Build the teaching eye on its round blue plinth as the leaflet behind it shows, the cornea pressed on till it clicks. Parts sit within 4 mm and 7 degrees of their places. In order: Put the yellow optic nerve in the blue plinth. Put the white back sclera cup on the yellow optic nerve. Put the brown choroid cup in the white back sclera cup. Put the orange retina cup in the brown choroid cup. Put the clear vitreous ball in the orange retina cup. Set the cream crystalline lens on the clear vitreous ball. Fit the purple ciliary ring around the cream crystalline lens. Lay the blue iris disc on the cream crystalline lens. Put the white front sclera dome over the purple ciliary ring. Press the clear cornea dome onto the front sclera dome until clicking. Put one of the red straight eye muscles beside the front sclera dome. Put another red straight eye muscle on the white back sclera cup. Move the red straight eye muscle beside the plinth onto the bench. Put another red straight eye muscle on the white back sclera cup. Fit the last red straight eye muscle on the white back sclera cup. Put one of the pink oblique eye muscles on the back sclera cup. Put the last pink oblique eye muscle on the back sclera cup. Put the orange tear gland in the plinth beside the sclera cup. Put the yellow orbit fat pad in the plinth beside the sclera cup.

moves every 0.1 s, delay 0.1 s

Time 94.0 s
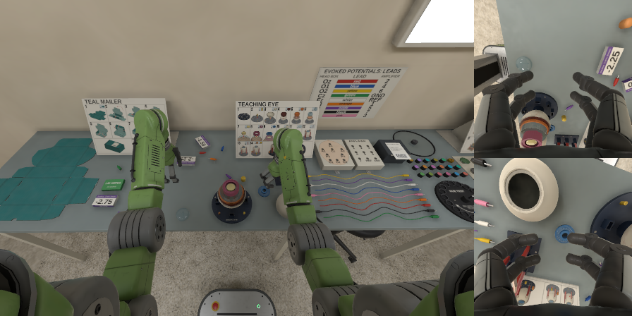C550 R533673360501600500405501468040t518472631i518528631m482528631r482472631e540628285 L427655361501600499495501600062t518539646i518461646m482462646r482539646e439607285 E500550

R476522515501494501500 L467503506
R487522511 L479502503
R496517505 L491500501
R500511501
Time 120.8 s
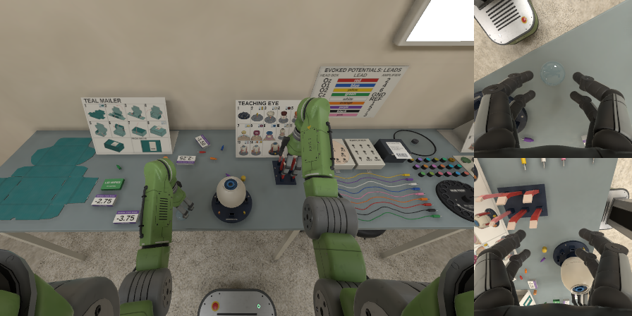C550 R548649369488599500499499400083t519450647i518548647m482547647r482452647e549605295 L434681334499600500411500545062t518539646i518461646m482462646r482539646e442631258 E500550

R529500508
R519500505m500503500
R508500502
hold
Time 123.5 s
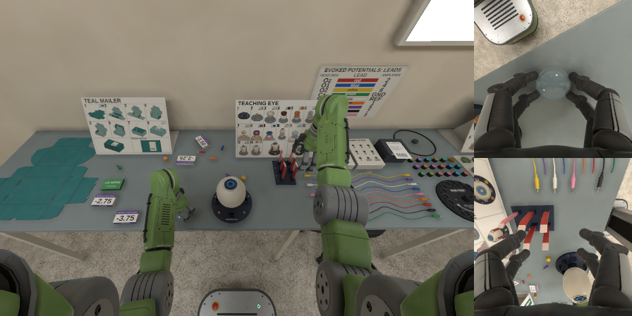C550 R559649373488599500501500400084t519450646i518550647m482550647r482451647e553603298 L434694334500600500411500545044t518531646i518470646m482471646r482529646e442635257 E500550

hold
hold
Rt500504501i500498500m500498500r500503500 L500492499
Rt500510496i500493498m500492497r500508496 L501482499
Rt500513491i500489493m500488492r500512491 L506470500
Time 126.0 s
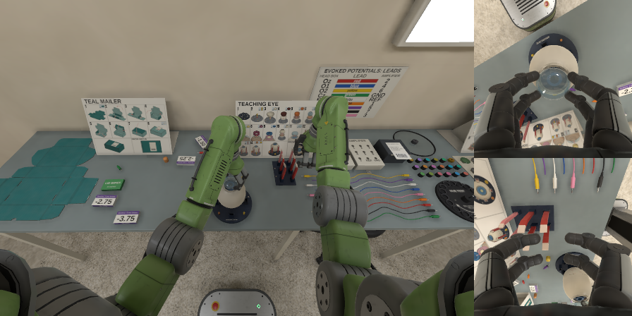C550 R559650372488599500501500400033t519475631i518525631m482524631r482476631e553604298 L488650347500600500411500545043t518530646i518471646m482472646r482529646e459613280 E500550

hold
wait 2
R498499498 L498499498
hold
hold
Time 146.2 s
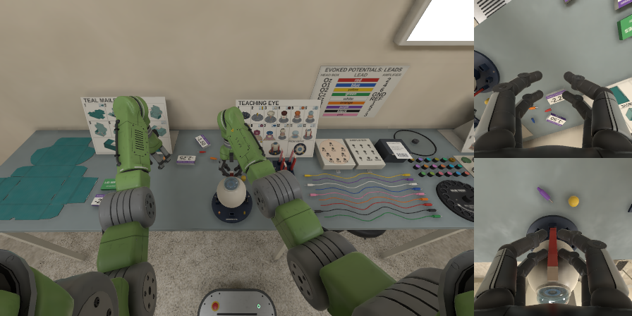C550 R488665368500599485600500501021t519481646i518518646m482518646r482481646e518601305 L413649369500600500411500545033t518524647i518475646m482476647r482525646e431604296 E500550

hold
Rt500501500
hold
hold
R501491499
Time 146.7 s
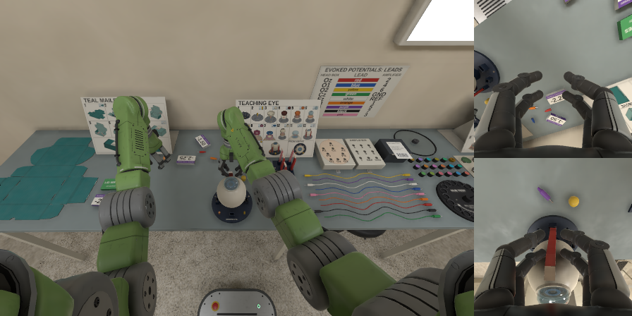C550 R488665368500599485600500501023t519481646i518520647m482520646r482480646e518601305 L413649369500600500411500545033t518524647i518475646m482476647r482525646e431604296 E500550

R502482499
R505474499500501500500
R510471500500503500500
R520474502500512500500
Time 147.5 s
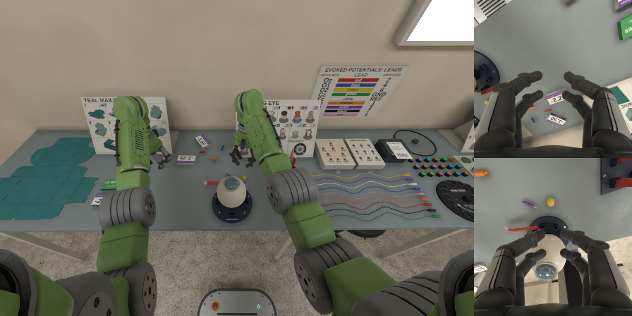C550 R503649371495599487594500465023t519481646i518520647m482520646r482480646e525597305 L413649369500600500411500545033t518524647i518475646m482476647r482525646e431604296 E500550

R550496504500535500500
R550496504500535499500
R549497504500534499500
R549499504500534499500
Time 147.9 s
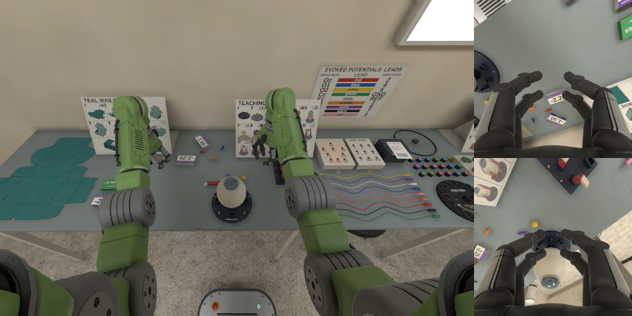C550 R527647374489599492558500418023t519481646i518520647m482520646r482480646e539602303 L413649369500600500411500545033t518524647i518475646m482476647r482525646e431604296 E500550

R548500504500534499500
R545502504500533499500
R541504504500530499500
R533509502500521499500
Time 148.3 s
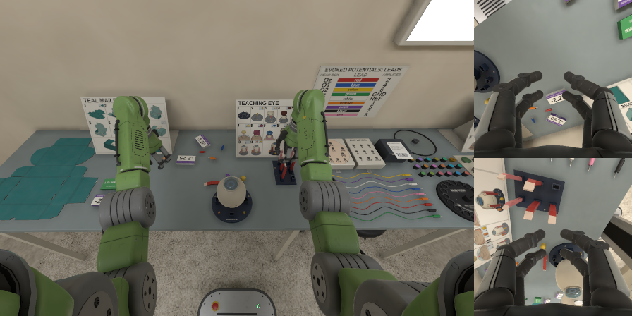C550 R546649377487599498512500401023t519481646i518520647m482520646r482480646e548606303 L413649369500600500411500545033t518524647i518475646m482476647r482525646e431604296 E500550

R524513501500511499500
R513513500501504499500
R506511500
R502507499
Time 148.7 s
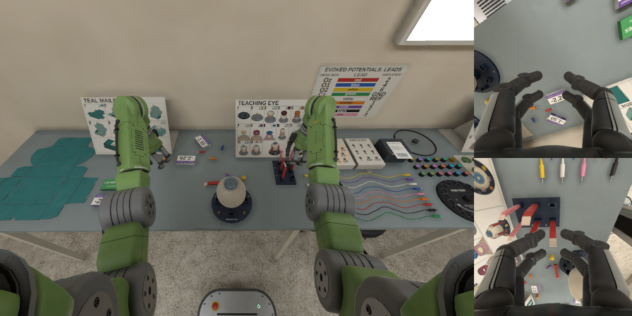C550 R553654377488599500501500400023t519481646i518520647m482520646r482480646e551609303 L413649369500600500411500545033t518524647i518475646m482476647r482525646e431604296 E500550

R500502498500500500500
hold
hold
R500499499
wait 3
R499500499
hold
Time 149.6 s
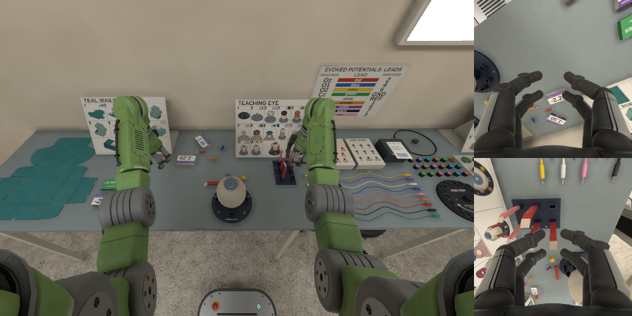C550 R553655377488599500501500400023t519481646i518520647m482520646r482480646e551610303 L413649369500600500411500545033t518524647i518475646m482476647r482525646e431604296 E500550

hold
hold
R499508498
R499517498
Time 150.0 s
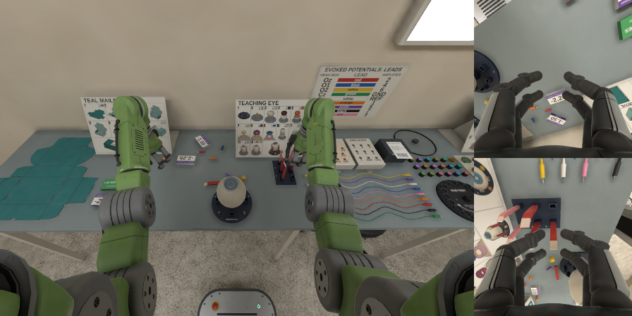C550 R553657378488599500501500400023t519481646i518520647m482520646r482480646e551611302 L413649369500600500411500545033t518524647i518475646m482476647r482525646e431604296 E500550

R499521498
R500520499
R500514499
R500506499
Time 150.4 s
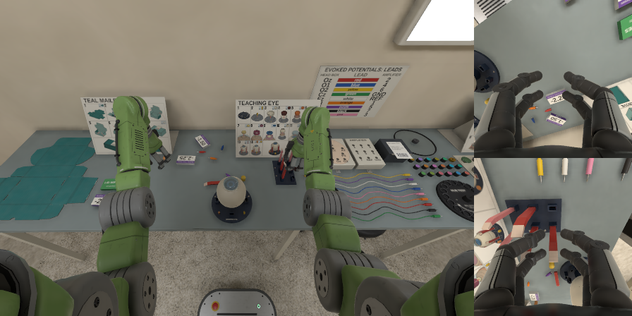C550 R553665377488599499501500400023t519481646i518520647m482520646r482480646e551615302 L413649369500600500411500545033t518524647i518475646m482476647r482525646e431604296 E500550

hold
hold
hold
Rt500502500i500497500m500498500r500502500
Rt500505500i500495500m500496500r500504500
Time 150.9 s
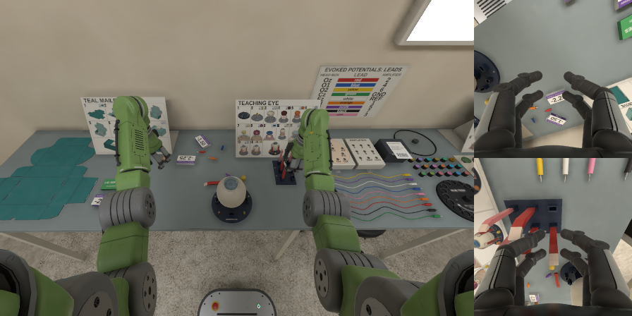C550 R553665378488599500501500400022t519481646i518519647m482519646r482480646e551615302 L413649369500600500411500545033t518524647i518475646m482476647r482525646e431604296 E500550

Rr500504500
Rt500505500i500495500m500496500r500504500
Rt500505500i500495500m500496500r500504500
Rt500505500i500495500m500496500r500504500
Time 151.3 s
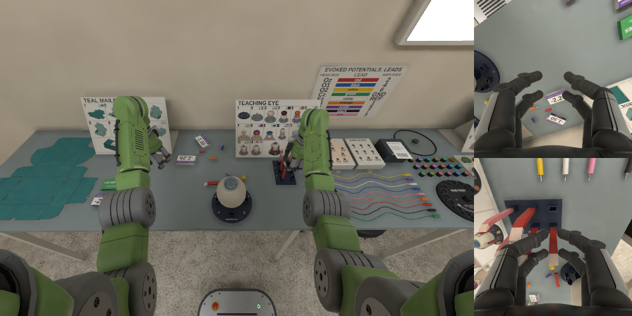C550 R553666378488599500501500400010t519487646i518514647m482515646r482485646e551615302 L413649369500600500411500545033t518524647i518475646m482476647r482525646e431604296 E500550

Rt500505500i500495500m500499500r500501500
Rt500505500i500495500m500501500r500499500
Rt500505500i500495500
Rt500504500i500495500
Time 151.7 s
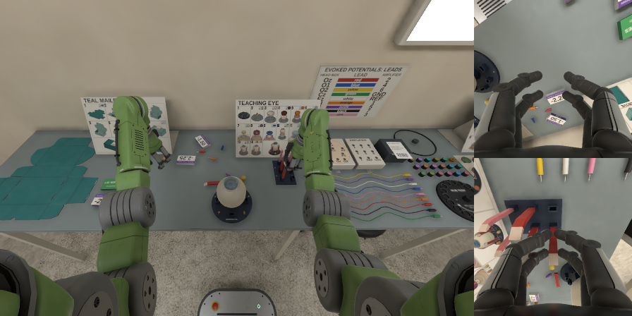C550 R553665378488599500501500400000t519493647i518508647m482516647r482484647e551615302 L413649369500600500411500545033t518524647i518475646m482476647r482525646e431604296 E500550

Rt500502499i500495498m500494498r500506498
Rt500506497i500490495m500488496r500512496
Rt500503498i500494497m500492498r500508498
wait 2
R500492498
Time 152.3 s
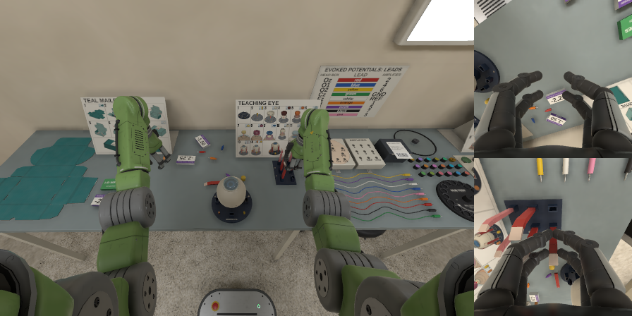C550 R553665378488599500501500400000t519494646i518506646m482514647r482486647e551615302 L413649369500600500411500545033t518524647i518475646m482476647r482525646e431604296 E500550

R500482498
R498471497
R494464494i500496498
R484463486500500501500
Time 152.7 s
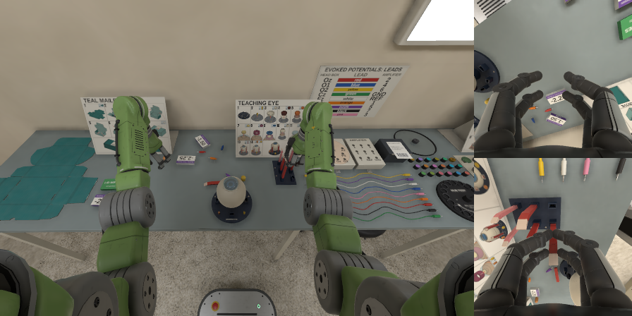C550 R551654376488599500501501400000t519494646i518506646m482514647r482486647e550611301 L413649369500600500411500545033t518524647i518475646m482476647r482525646e431604296 E500550

R473467477t500503499
R464476470499500502500i500496498
R459487466
R458498465499500502500
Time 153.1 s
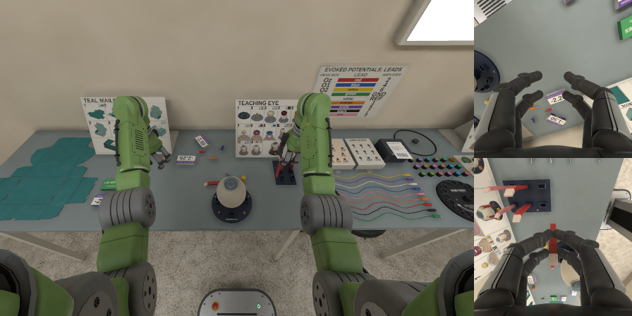C550 R537644365486599501501501400000t519494646i518507646m482514647r482486647e544609292 L413649369500600500411500545033t518524647i518475646m482476647r482525646e431604296 E500550

R458506465499500502500
R460514466498500502500t500502498
R462519469498500502500
R467520477499500502500
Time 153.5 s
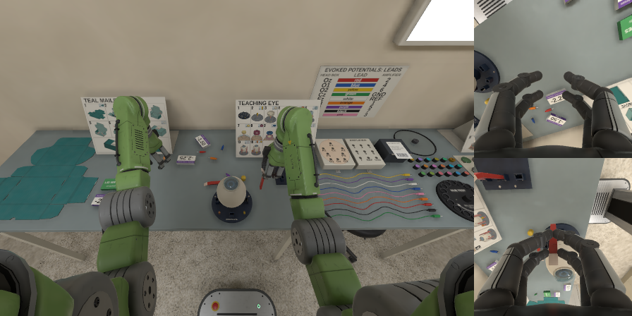C550 R520649351484599501501501400000t519494646i518507646m482514647r482486647e539617280 L413649370500600500411500545033t518524647i518475646m482476647r482525646e431604296 E500550

R473517485t500502499
R481513492
R488509496
R494504498
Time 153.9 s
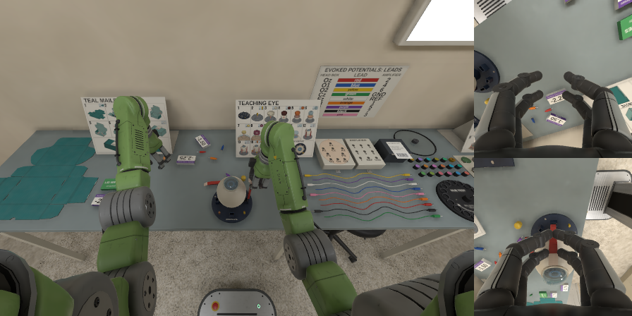C550 R511655348483599500501500400000t519493646i518506646m482514647r482486647e536622278 L413649370500600500411500545033t518524647i518475646m482476647r482525646e431604296 E500550

hold
R500500499
hold
hold
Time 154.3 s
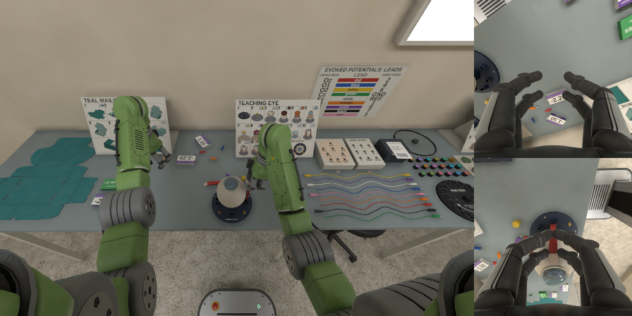C550 R510656347483599500501500400000t519493646i518506646m482514647r482486647e536623278 L413649370500600500411500545033t518524647i518475646m482476647r482525646e431604296 E500550

hold
hold
R501502498
R501505497
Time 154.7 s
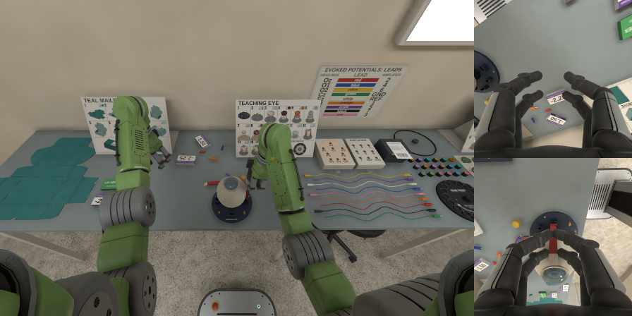C550 R510656347483599500501500400000t519493646i518506646m482514647r482486647e536624277 L413649370500600500411500545033t518524647i518475646m482476647r482525646e431604296 E500550

R500504498
R500502499e500498500
hold
hold
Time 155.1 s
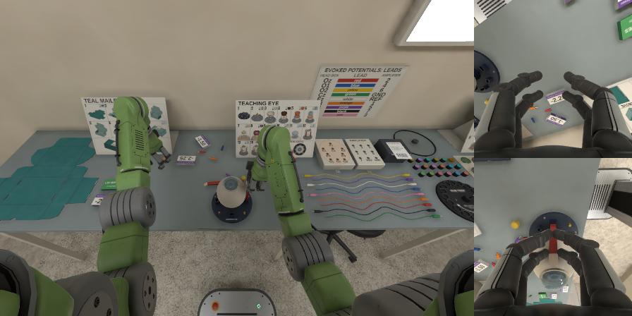C550 R510658347483599500501500400000t519493646i518506646m482514647r482486647e536625277 L413650370500600500411500545033t518524647i518475646m482476647r482525646e431604296 E500550

hold
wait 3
R500500498
R500501498
R500502498
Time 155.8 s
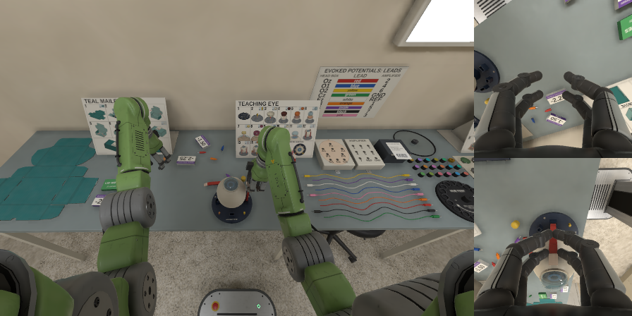C550 R510659347483599500501500400000t519493646i518506646m482514647r482486647e536625277 L413650370500600500411500545033t518524647i518475646m482476647r482525646e431604296 E500550

R500503499
R501504499
R501504499
hold
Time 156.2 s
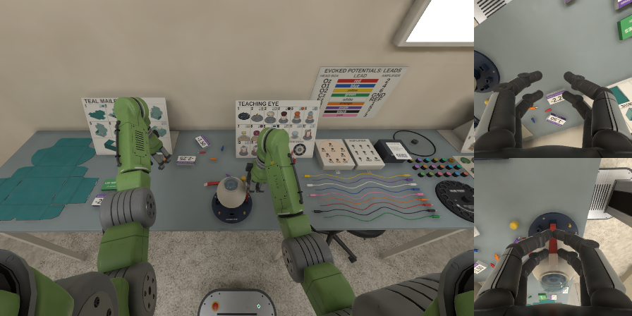C550 R510660347483599500501500400000t519493646i518506646m482514647r482486647e536626276 L413650370500600500411500545033t518524647i518475646m482476647r482525646e431604296 E500550

hold
hold
R499506499
R499512499500500499500
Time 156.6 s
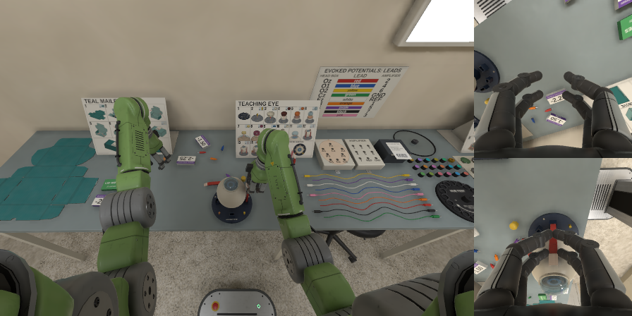C550 R509661347483599500501500400000t519493646i518506646m482514647r482486647e536627276 L413650370500600500411500545033t518524647i518475646m482476647r482525646e431604296 E500550

R499510499
R500504499500500499500i500497499m500494498
R501501499t500498500i500501500m500497499r500504499
Rt500491500i500509500m500502499r500499499
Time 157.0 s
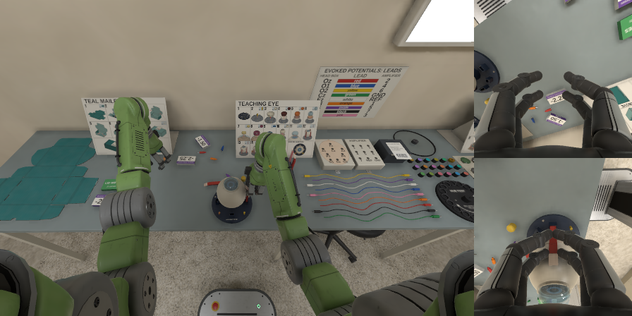C550 R509665347485599500501500400000t519493646i518507646m482514647r482486647e535628276 L413650370500600500411500545033t518524647i518475646m482476647r482525646e431604296 E500550

Rt500487501i500513501m500505500r500495500
Ri500512501m500505500r500495500
Rr500495500
Rr500498500
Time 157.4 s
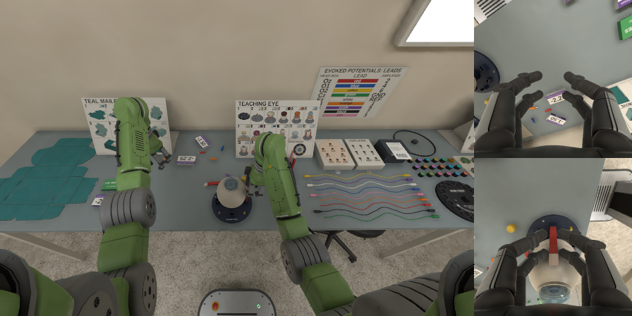C550 R509665347485599500501500400019t519482647i518517647m482518646r482483647e535629276 L413650370500600500411500545033t518524647i518475646m482476647r482525646e431604296 E500550

hold
hold
hold
R500491499 L509502499500499500500t500501500m500499500
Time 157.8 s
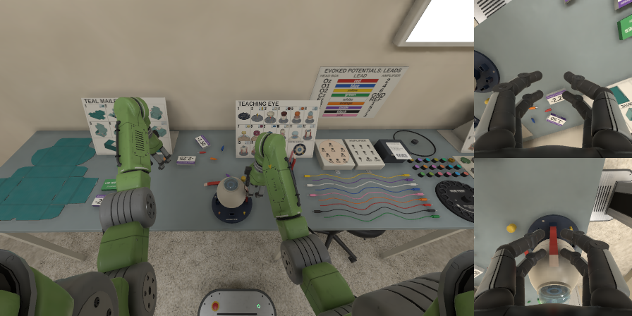C550 R509665347485599500501500400024t519480647i518520647m482520647r482480647e535629276 L413650370500600500411500545033t518524647i518475646m482476647r482525646e431604296 E500550

R501483499 L518506499499496501500
R504478498 L524508500497486501500
R509478496 L528509500495474501500
R520487494500500499500 L529509501494466501500
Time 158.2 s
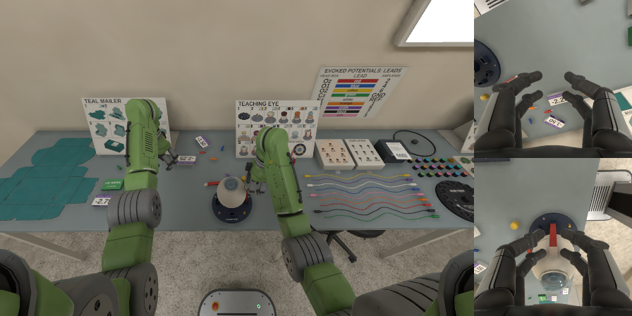C550 R510658347485599500501500400024t519480647i518520647m482520647r482480647e535625277 L420653370499600497405500531034t518525647i518475646m482475647r482525646e434606297 E500550

R531499491500500498500 L528510501493462501500
R538508489500500498500 L527510501492460500500
R539511489 L527510500493459498500
R531510491 L526510500494459497500
